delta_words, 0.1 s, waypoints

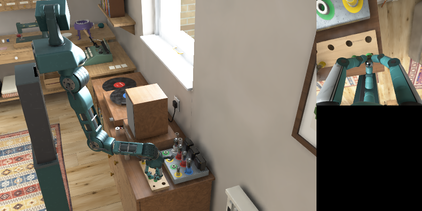R -43 1223 1279, 0 100 0, -39 0 -92, 14, tips 0 -15 152, 13 8 152, -14 8 151. Base. Camera 1295, -1 52 85, 100 2 0

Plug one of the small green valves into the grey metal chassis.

R right 39 up 20 away 39 ccw 6 close 14t500520489i474485482m524486484 B500500500
